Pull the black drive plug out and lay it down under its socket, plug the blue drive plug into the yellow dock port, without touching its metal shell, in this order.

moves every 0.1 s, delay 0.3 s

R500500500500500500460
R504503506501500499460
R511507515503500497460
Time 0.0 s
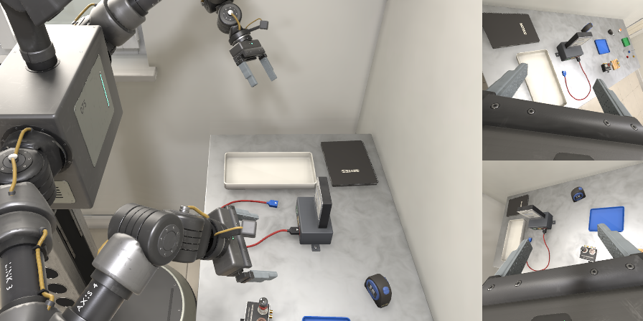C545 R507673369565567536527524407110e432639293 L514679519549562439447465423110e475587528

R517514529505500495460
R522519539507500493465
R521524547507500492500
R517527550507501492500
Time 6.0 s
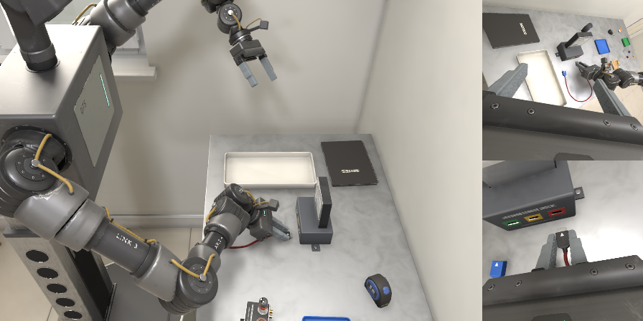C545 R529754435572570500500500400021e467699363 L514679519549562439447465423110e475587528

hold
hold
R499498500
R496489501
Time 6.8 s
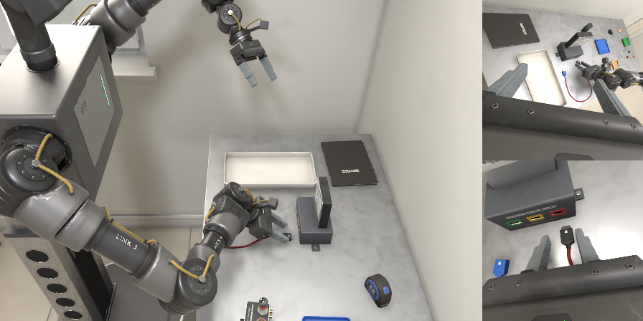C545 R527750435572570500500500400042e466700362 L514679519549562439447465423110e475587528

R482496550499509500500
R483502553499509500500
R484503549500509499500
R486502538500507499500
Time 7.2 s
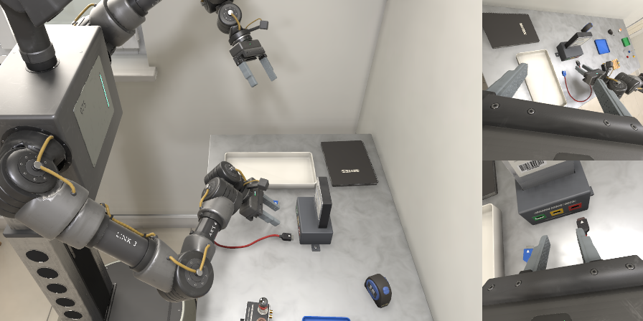C545 R520744449571570494491500400045e465704378 L514679519549562439447465423110e475587527

R491501525500505500500
R495500513
R498500505500501500500
hold
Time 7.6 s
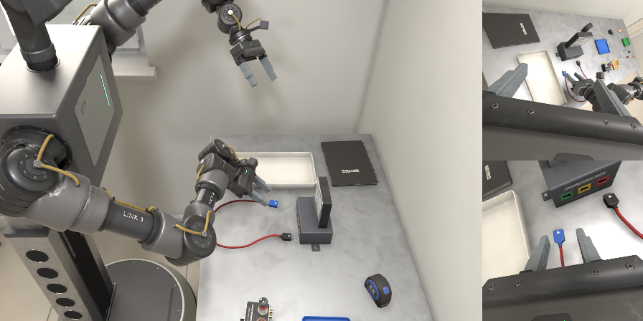C545 R515745465571569486481500402045e465703396 L514679520549562439447465423110e475587527

hold
R504506499
R509512498
R512516497
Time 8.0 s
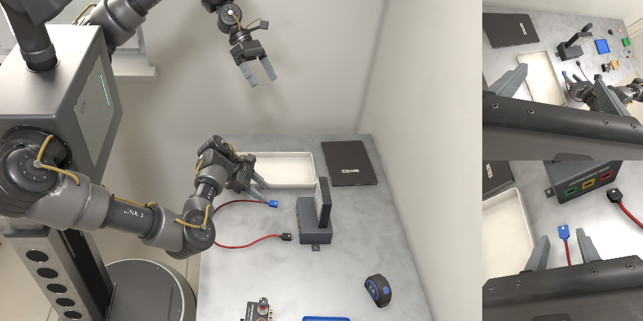C545 R515745466571569486480500402045e464703398 L514679519549562439447465423110e475587527

R513516498
R511516498
R509513498
R505508498
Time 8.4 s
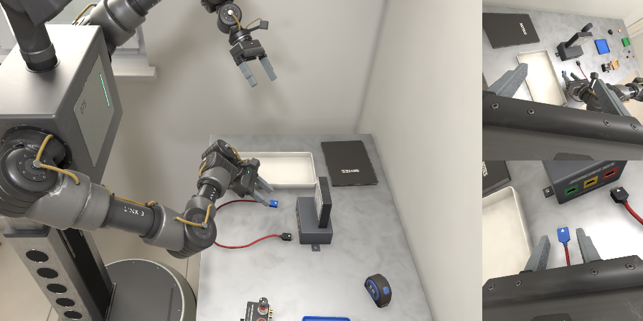C545 R519751466571569486480500402045e465701399 L514679519549562439447465423110e475587528

hold
hold
R500500500500500500460
R500500500500500500460
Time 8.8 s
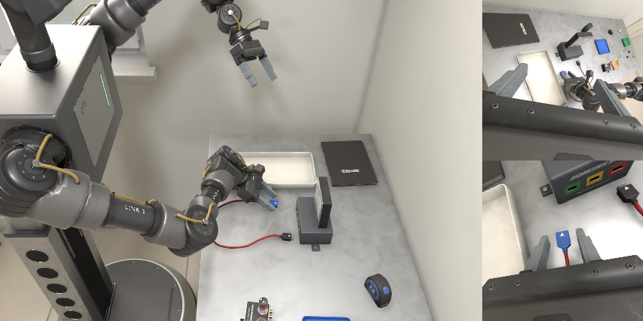C545 R521754465571569486480500402045e466701399 L514679519549562439447465423110e475587527

R500500500500500500460
hold
hold
hold
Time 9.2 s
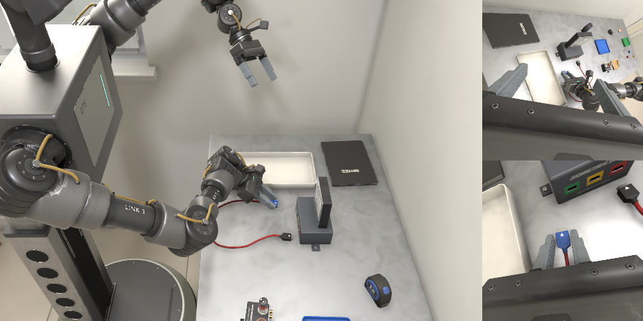C545 R521754465571569486480500402021e466701399 L514679519549562439447465423110e475587527

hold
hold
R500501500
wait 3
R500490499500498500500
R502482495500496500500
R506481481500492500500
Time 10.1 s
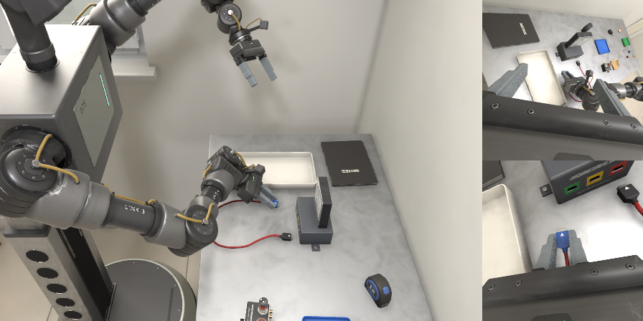C545 R522754465571569486480500402021e466701399 L514679519549562439447465423110e475587527

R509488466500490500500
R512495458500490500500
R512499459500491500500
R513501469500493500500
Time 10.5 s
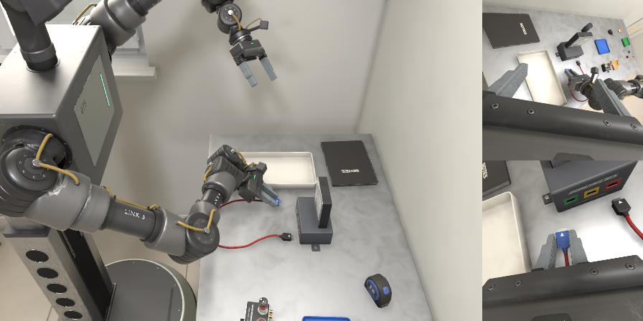C545 R523749459572569492489499401023e468701388 L514679520549562439447465423110e475587528

R513501481500496500500e501496476
R514501491500498500500e501497490
R514502495
R510501497
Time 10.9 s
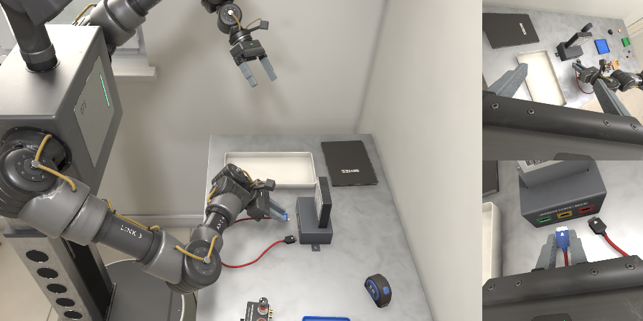C545 R528748446572569499499500400021e469699373 L514679519549562439447465423110e475587528

hold
hold
hold
R499499501500500504500
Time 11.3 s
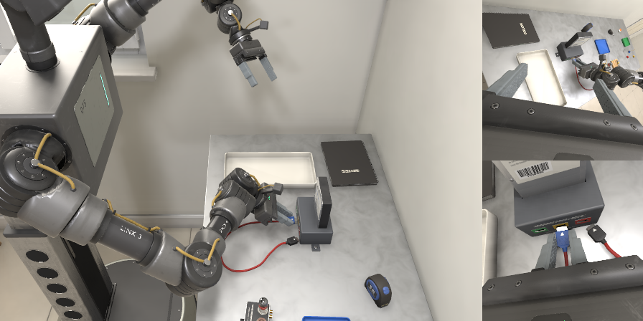C545 R532749444572569500500500400021e469698372 L514679519549562439447465423110e475587528

R499499501500500508500
R500500500500500507500
R502500500
R504500500
R505500500
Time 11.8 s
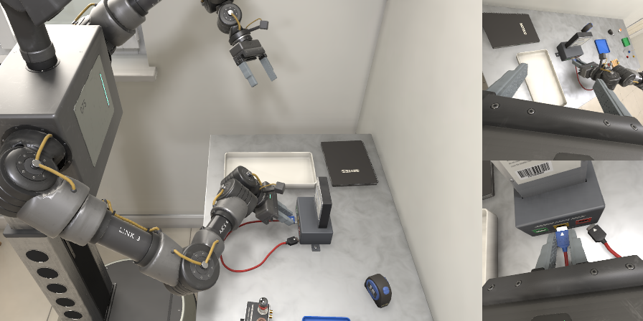C545 R532749445567574500500500400021e466703375 L514679519549562439447465423110e475587528

R506500500
R507499499
R509499499
R511499500
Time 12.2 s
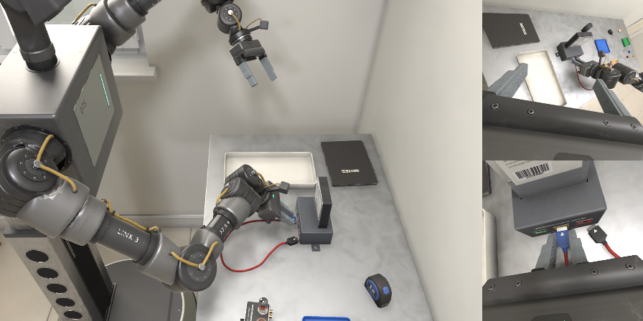C545 R533749445566575500500500400021e466702376 L514679519549562439447465423110e475587528

R511499500
R510499500
R505499500
R502499500
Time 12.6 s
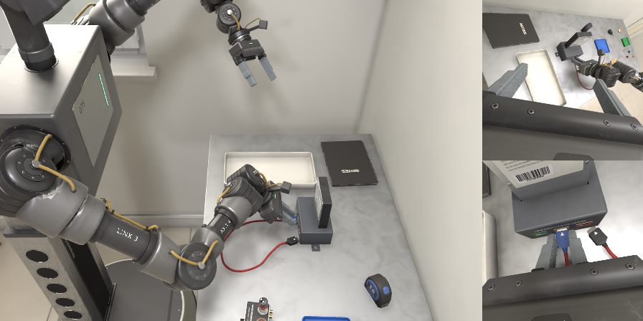C545 R535749445566575500500499400021e467702377 L513678519549562439447465423110e475587528

R500499500
R498499500
R498499500
hold
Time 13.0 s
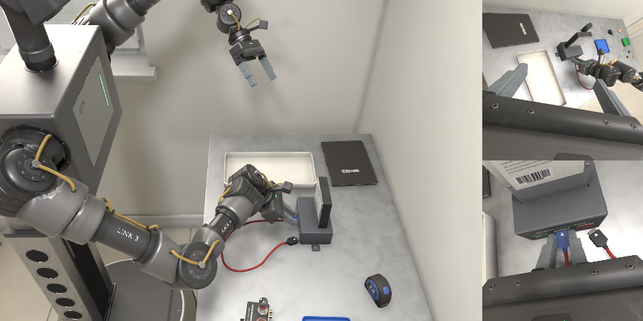C545 R535749445566575500500500400021e467702376 L514679519549562439447465423110e475587528

hold
R499499500
R500499500500500500521
hold
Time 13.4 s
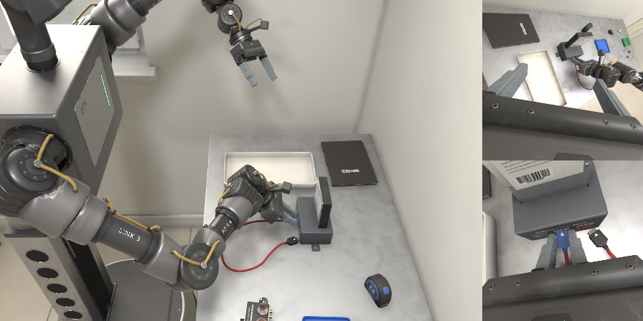C545 R535749445567575500500500400021e467702375 L514679519549562439447465423110e475587528

hold
hold
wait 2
R499498500
R494490500
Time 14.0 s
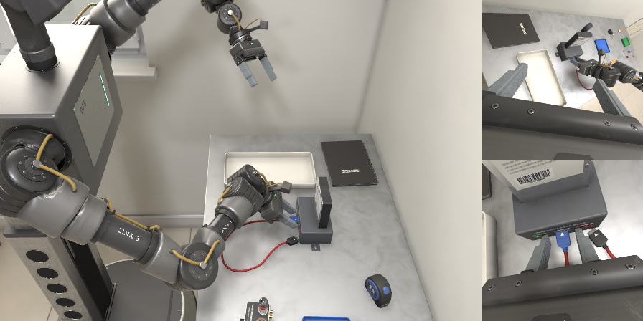C545 R535749445567575500500500400042e467701376 L514679519549562439447465423110e475587528

R487480500
R481471500
R476466500
R472462501
R470463500
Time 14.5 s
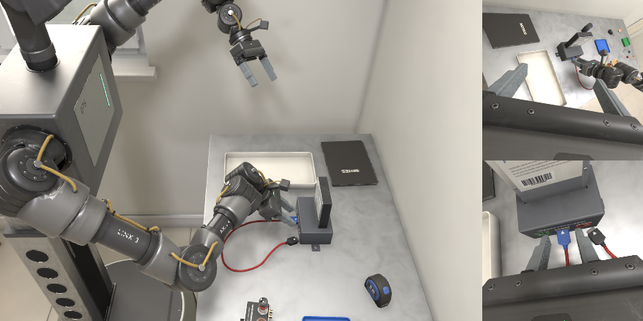C545 R531744445567575500500500400042e464705376 L514679519548562439447465423110e475587528

R474468499
R481478499
R490488499
hold
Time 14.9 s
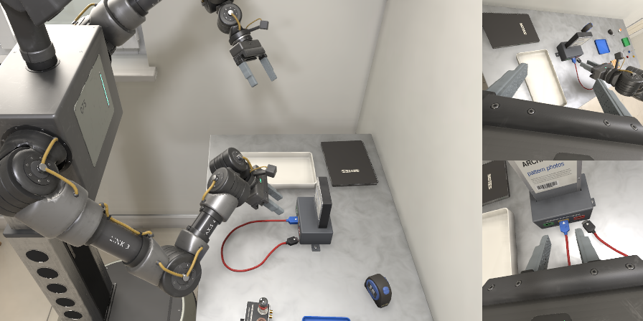C545 R521729445567575500501500400042e452715383 L514679519548562439447465423110e475587528

hold
hold
hold
hold
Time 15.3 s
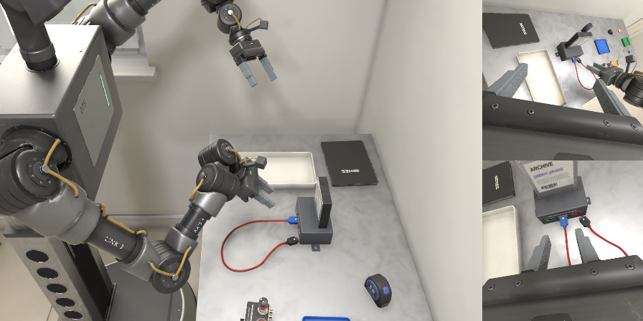C545 R517725444567575500500500400042e450716385 L514679519549562439447465423110e475587528

R500500500
hold
hold
hold
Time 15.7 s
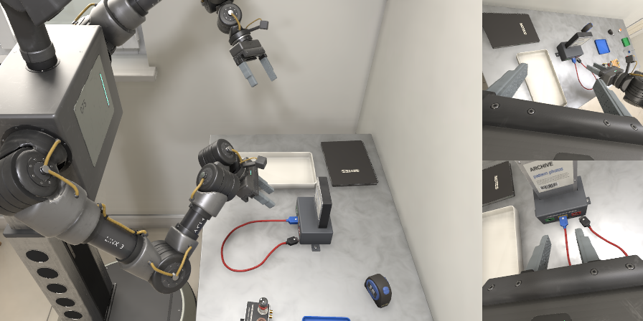C545 R517725444567575500500500400042e450716385 L514679519549562439447465423110e475587528

hold
hold
hold
hold
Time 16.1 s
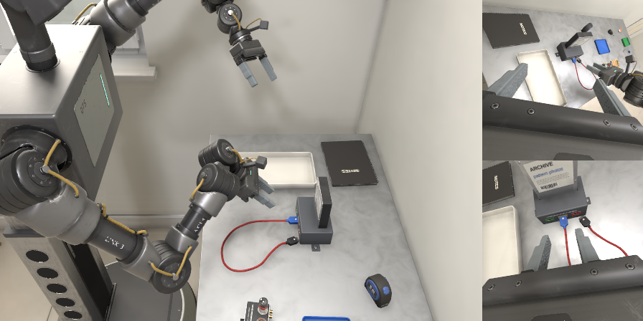C545 R517725444567575500500500400042e450716385 L514679519549562439447465423110e475587528

done
